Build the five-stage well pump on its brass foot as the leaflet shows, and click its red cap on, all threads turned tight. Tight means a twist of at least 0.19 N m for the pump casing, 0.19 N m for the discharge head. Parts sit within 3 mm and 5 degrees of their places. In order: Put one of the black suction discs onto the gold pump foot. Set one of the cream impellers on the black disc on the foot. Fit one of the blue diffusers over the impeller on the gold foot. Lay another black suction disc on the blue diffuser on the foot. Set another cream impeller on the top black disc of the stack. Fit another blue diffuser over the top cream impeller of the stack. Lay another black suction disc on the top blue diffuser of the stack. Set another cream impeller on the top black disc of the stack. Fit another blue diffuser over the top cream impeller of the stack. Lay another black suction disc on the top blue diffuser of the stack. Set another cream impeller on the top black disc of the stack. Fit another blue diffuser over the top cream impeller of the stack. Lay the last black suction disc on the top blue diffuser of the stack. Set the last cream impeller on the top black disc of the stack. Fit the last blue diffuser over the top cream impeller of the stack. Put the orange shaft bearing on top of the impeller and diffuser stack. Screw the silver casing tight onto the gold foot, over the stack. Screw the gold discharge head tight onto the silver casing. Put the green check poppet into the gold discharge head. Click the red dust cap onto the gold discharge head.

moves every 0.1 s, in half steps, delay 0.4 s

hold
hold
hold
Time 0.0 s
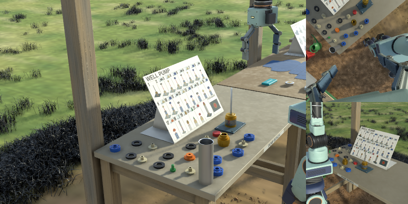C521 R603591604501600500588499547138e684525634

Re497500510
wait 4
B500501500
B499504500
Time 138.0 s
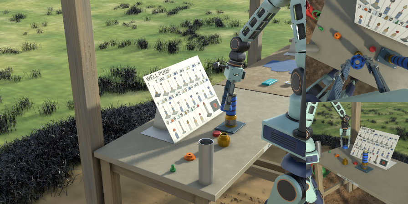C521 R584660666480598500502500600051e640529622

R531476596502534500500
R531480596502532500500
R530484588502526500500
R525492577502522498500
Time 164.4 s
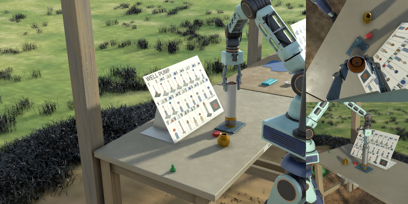C521 R600657714500600499402500479058e605548637

hold
hold
R500502498500496498500
R500504498500484500500
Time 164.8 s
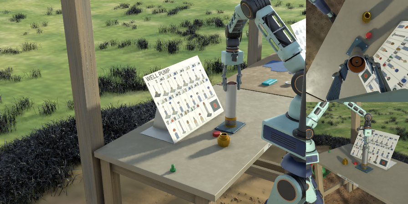C521 R600657715500600500402500480062e604548637

R498506496498468502500
R500504498498436502500
R500502500498406502500
R500500500500396502500
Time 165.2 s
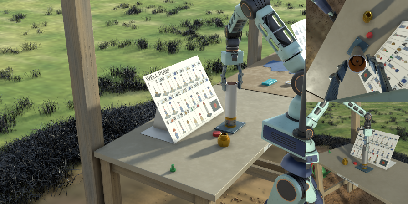C521 R600657715501600500403501477071e604548637

R500500498500392502500
R500500498500390502500
R500500500500394502500
R500500500500392502500
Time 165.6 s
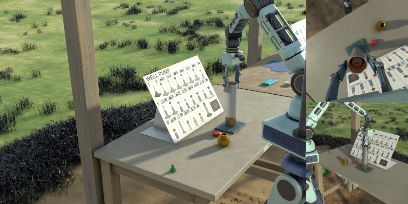C521 R600658715500600499428500430071e608547639

R500500500500392502500
R500500500500392502500
R500500500500394500500
R500500500500392500500
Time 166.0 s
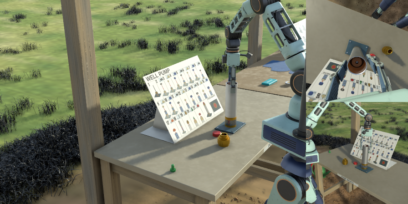C521 R600658714500600499502499400071e615545640

R498500500500392502500
R500500500500394502500
R500500500500390502500
R500500500500392502500
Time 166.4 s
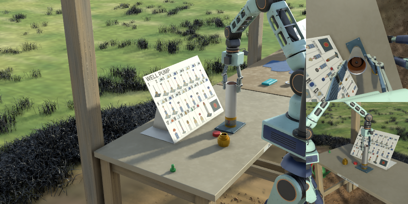C521 R600658714500600499575499434071e620544643

R500500500500392502500
R500500498500392502500
R500500498500394500500
R500500500500390500500
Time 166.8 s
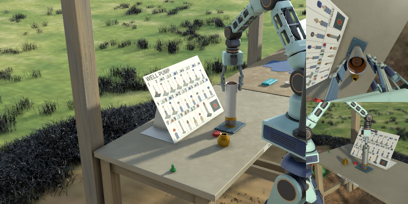C521 R600658715500600499600500510071e626543645

R500500500500390502500
R500500500500392502500
R500500500500392502500
R500500500500394502500
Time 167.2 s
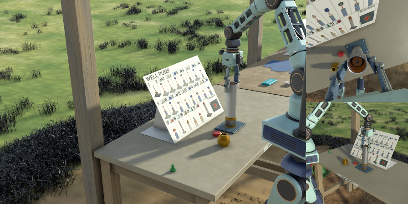C521 R600658714500600499561500579071e631543647

R500500500500392502500
R500500500500390502500
R500500500500392502500
R500500500500392502500
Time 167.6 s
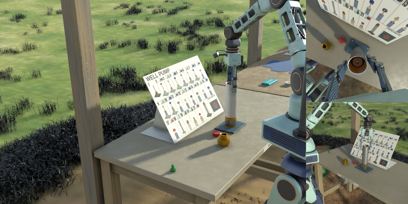C521 R600657714500600499484501599071e637544649

R500502500500392502500
R500502500500392502500
R500500500502390504500
R500500498502392504500
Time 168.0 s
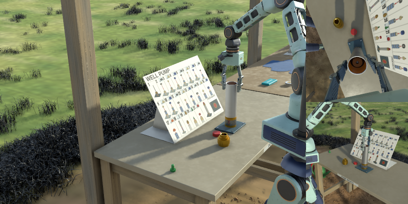C521 R600657714500600499416501555071e643546652

R500500498500398502500
R498500500500436500500e524516515
R500500502
hold
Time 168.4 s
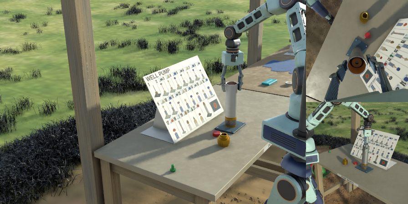C521 R600658715500600499403500476071e649548655

hold
R498500500500500500478
hold
hold
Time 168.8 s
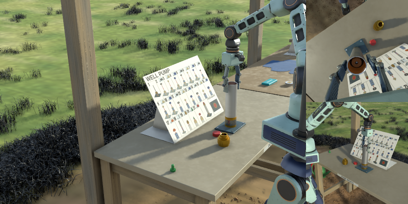C521 R600658715500600499419500441071e654551657

hold
hold
R498500498
R498500498500508502500
R498500498498544500500
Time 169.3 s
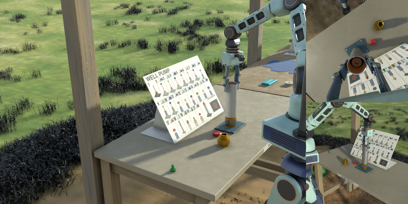C521 R600657715501600499419500441058e654551657

R498500498498584500500
R498500498498602500500
R498500498500604498500
R498500498498604498500
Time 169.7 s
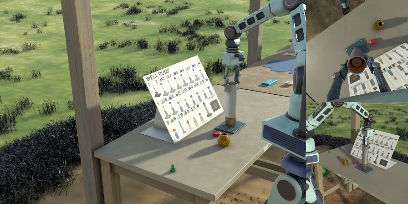C521 R600657715501600500418500443058e654550657

R500500498498606498500
R500500498498604496500
R500500498498606496500
R500500498496602496500
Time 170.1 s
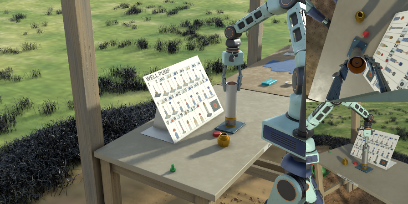C521 R600658715500600499400500509058e648548654

R500500498496604496500
R500500498496604496500
R502500498496604498500
R502500498496604498500
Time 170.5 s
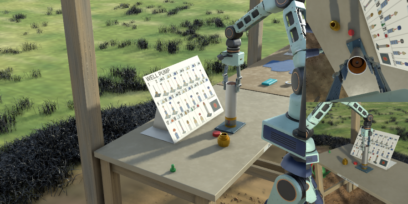C521 R600658715499600500437499577058e642545651

R502500498496606498500
R502500498496604500500
R502500496496606500500
R502500496496606500500
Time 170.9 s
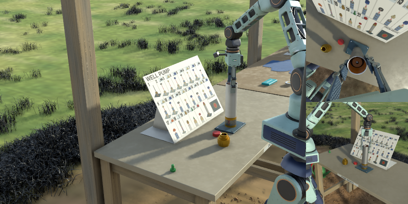C521 R600658715500600501510499600058e636543648

R502500496496606500500
R502500496498604500500
R500500496498602500500
R500498496498604500500
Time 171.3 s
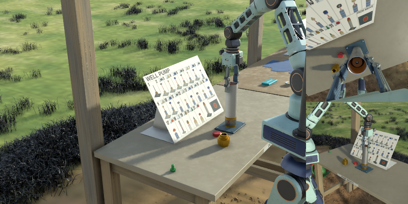C521 R600658715500600501578499563058e630543646

R500498496498604500500
R500498496498606498500
R500498498498604498500
R500498498498602498500
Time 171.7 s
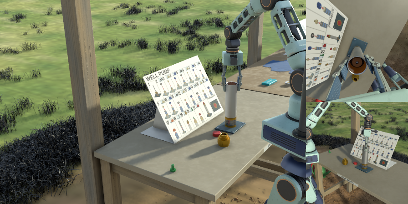C521 R600658715500600500599500488058e625543644

R500498498498602498500
R498498498498604498500e479506494
R498498498498604498500
R500498500498604498500
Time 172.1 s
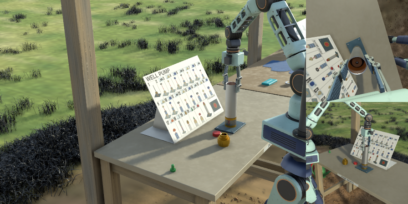C521 R600658715499600500561500421058e620544642

R500496500498602498500
R500496500498602500500
R500496500498606500500
R500496502500604500500
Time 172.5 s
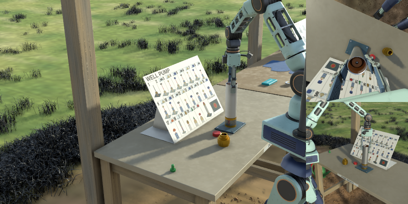C521 R600658714500600500487500401058e615544640

R500496502500596500500
R500496502500562500500
hold
hold
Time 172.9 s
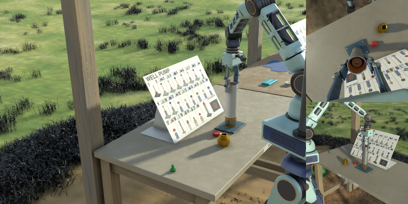C521 R600658714500600499421500439058e609547638

hold
R502496502502500500513
hold
hold
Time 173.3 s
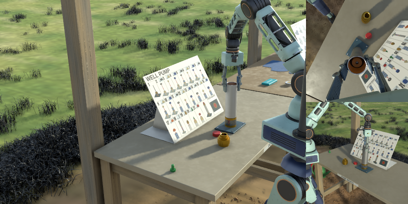C521 R600658714500600499402500482058e605548638

hold
R500502498498490500500
R500504498498476500500
R500504498500452500500
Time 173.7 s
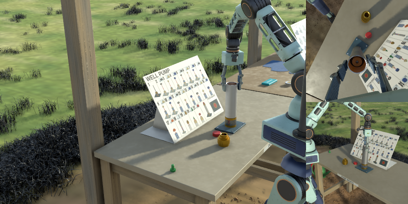C521 R600657715500600499402500482072e605548637

R498502498500418502500
R500500498500396502500
R500502500500390502500
R500500500500390502500
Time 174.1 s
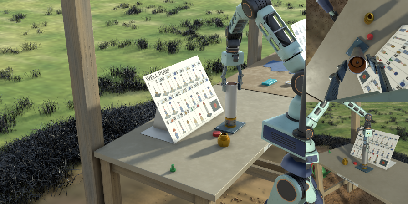C521 R600658714500600499405500469071e606548638

R500500500500392502500
R500500500500390502500
R500500500500392502500
R500500500502390502500
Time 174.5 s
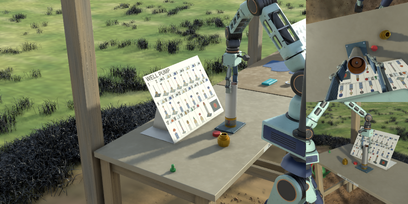C521 R600658714500600499453499412071e611546640

R500500500502388502500
R500500500500388502500
R500500500500390502500
R500500500500392502500
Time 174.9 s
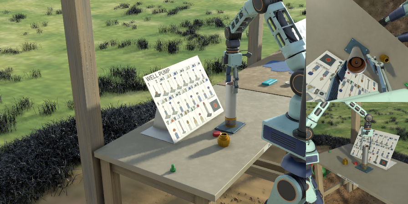C521 R600658714500600499533499405071e617545642

R500500498500390500500
R500500500500390502500
R500500500500390502500
R502500500500390502500
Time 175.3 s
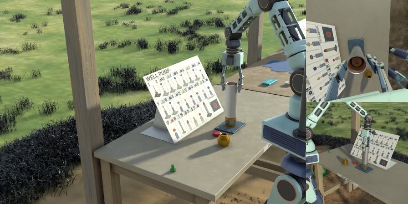C521 R600658714500600499592500461071e623544644

R500500498500392502500
R500500500500392502500
R500500500502390502500
R498500500502392502500
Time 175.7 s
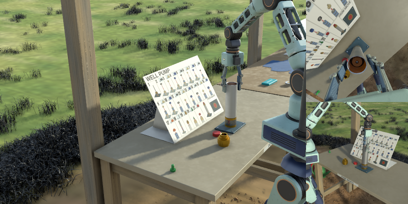C521 R600658714500600499585501552071e630544646

R500500500500392502500
R500500500500390502500
R500502500500390502500
R500500498500390502500
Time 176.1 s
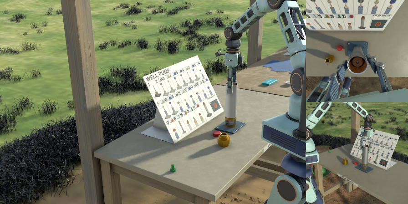C521 R600658714500600499530501596071e634544648

R500500500502390502500
R500500500502390502500
R500500498500388502500
R500500500500416502500
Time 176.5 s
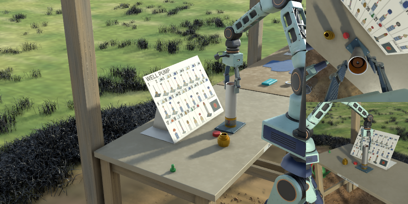C521 R600658714500600499449501586071e640545651

R500500502500460502500
hold
hold
R500500500500502500478
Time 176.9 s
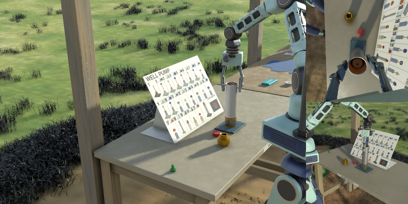C521 R600658714500600499403500523071e646547653

hold
hold
hold
hold
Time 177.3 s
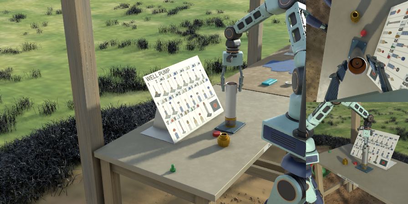C521 R600658714500600499401500513071e647548654

hold
R500500500500508500500
R500500500500546498500
R500500500500588498500
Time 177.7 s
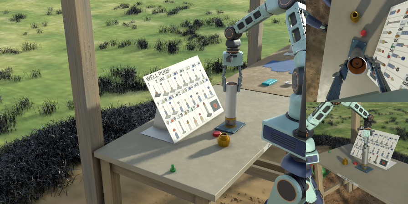C521 R600658714500600499401500513058e647547654

R500500500498606498500
R500500498498608496500
R502500498498610496500
R502500498496610496500
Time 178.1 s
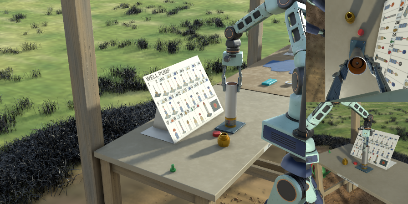C521 R600658714499600499407500537058e646547653

R502500498496610496500
R504500496494610495500
R504500496494612497500
R504500496496612498500
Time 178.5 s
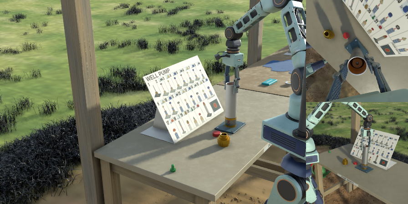C521 R600658715499600500464499593058e640544650

R505500494496610498500
R503500494496608498500
R503500494496608500500
R503500492496610500500
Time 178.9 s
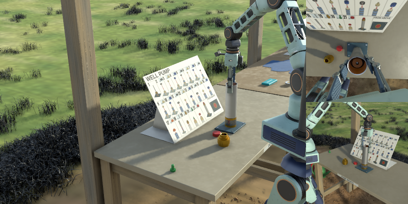C521 R600658715499600501546500589058e634543648

R503500492496610500500
R501500492496608500500
R501498492496610500500
R499498492496608498500
